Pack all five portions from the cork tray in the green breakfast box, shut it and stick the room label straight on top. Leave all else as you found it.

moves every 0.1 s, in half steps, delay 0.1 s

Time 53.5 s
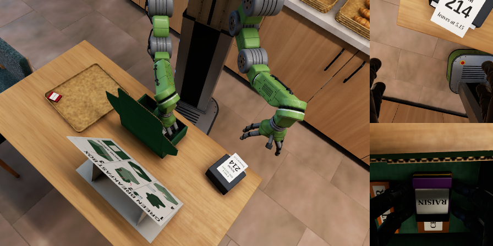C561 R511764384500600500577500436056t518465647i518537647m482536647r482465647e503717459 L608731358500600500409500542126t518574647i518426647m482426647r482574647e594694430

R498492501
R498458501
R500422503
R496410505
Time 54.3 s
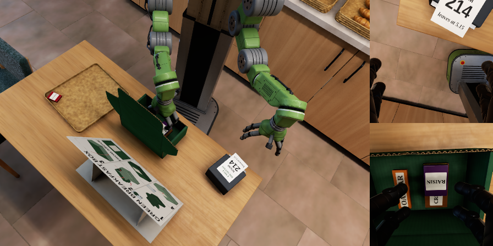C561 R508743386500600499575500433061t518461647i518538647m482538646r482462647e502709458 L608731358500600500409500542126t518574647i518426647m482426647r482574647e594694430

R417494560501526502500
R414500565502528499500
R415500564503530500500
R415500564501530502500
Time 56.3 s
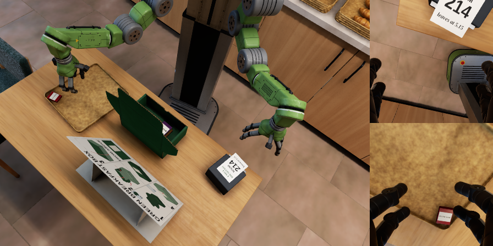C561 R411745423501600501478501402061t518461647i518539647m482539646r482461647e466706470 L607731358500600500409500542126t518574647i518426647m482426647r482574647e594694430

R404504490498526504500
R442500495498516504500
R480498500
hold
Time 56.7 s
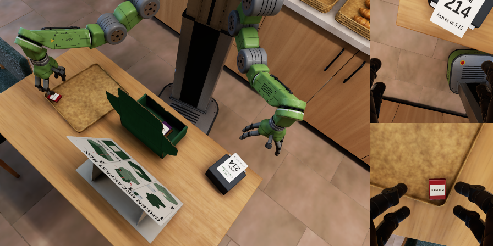C561 R392746421501600501461501408061t518461647i518539647m482539646r482461647e452702464 L607731358500600500409500542126t518574647i518426647m482426647r482574647e594694430

hold
hold
hold
R503500500
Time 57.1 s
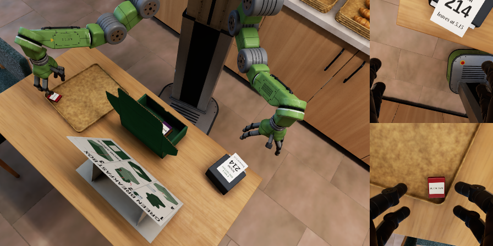C561 R391746421500600500461500408061t518461647i518539647m482539646r482461647e453702464 L607731358500600500409500542126t518574647i518426647m482426647r482574647e594694430

R504500499
hold
hold
hold
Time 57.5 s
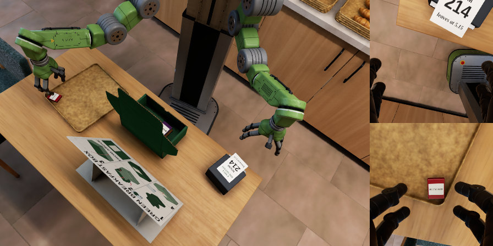C561 R392746421500600500461500408061t518461647i518539647m482539646r482461647e453702464 L607731358500600500409500542126t518574647i518426647m482426647r482574647e594694430

R501528502
R501560502
R502570503
R502564503498498501500
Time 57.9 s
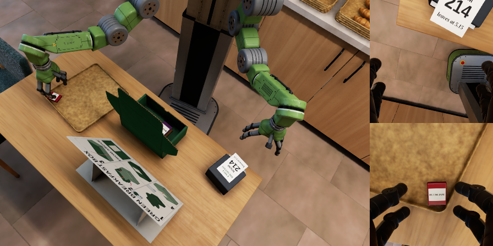C561 R392755421500600501461501408061t518461647i518539647m482539646r482461647e454704464 L607731358500600500409500542126t518574647i518426647m482426647r482574647e594694430

R502550503
R502534503
R501526502
R502524503
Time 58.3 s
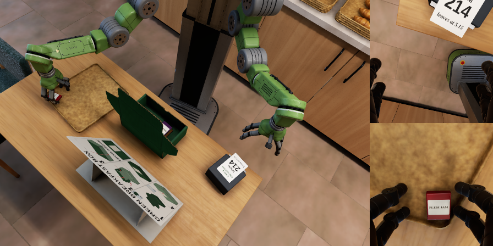C561 R392765421500600500462500407061t518461647i518539647m482539646r482461647e455707465 L607731358500600500409500542126t518574647i518426647m482426647r482574647e594694430

R503514508
R505506511
R508502514
R508502514
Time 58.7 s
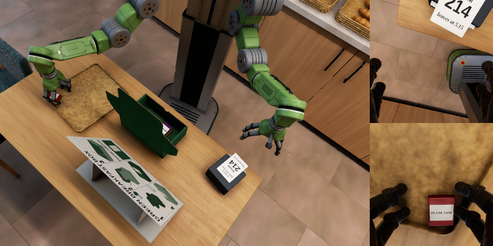C561 R393768422500600500462500407061t518461647i518539647m482539646r482461647e456709466 L607731358500600500409500542126t518574647i518426647m482426647r482574647e594694430

R503504508
R501506502t500503500i500497500m500497500r500503500
R499504496t500508500i500492500m500492500r500508500
R498502494t500502500i500498500m500498500r500502500
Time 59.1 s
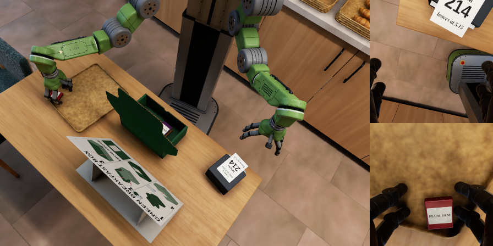C561 R393769423500600500462500407059t518463647i518538647m482538646r482462647e457710468 L607731358500600500409500542126t518574647i518426647m482426647r482574647e594694430

R497500492t500505499i500492499m500492499r500508499
R497500492t500509498i500487498m500487498r500514498
Rt500511498i500485497m500485497r500516497
Rt500510499i500487498m500487498r500513498
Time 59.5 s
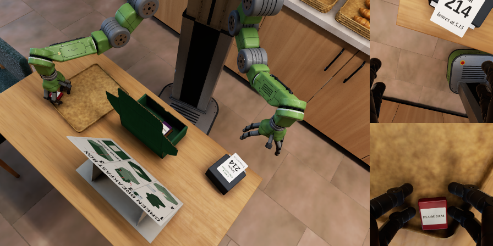C561 R392769421500600500462500407039t518472645i518527645m482528645r482473645e455709466 L607731358500600500409500542126t518574647i518426647m482426647r482574647e594694430

Rt500508499i500490498m500488498r500512498
Rt500498502i500503503m500503502r500497502
Rt500501502i500501503m500503501r500497501
Rt500501502i500500503
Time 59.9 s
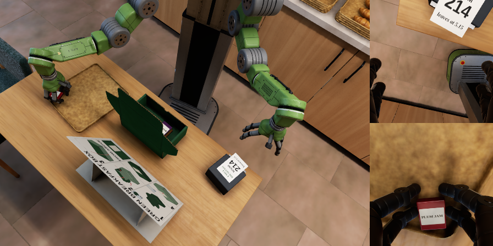C561 R392769421500600500462500407022t518479645i518517644m482526646r482474646e455709466 L607731358500600500409500542126t518574647i518426647m482426647r482574647e594694430

Rt500504500
Rt500505500i500495500
Rt500505500i500494500
Rt500505500i500494500
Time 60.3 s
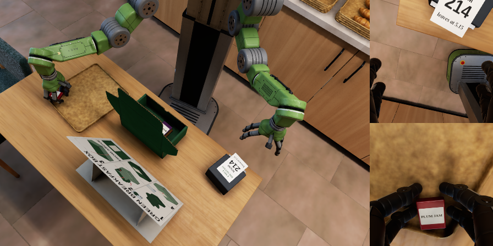C561 R392769421500600500462500407019t518482647i518517647m482529647r482471647e455708466 L607731358500600500409500542126t518574647i518426647m482426647r482574647e594694430

Rt500505500i500494500
Rt500505500i500494500
Rt500505500i500494500
Rt500505500i500494500
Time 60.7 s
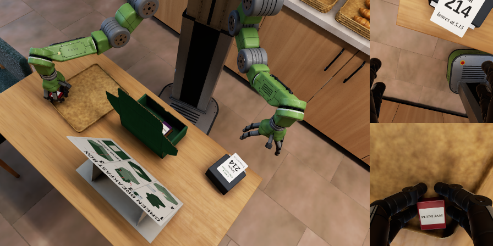C561 R392769421500600500462499407006t518488647i518511647m482529647r482471647e455709466 L607731358500600500409500542126t518574647i518426647m482426647r482574647e594694430

Rt500505500i500494500
Rt500505500
Rt500502499i500496498m500496499r500504499
Rt500505497i500491496m500490498r500510498
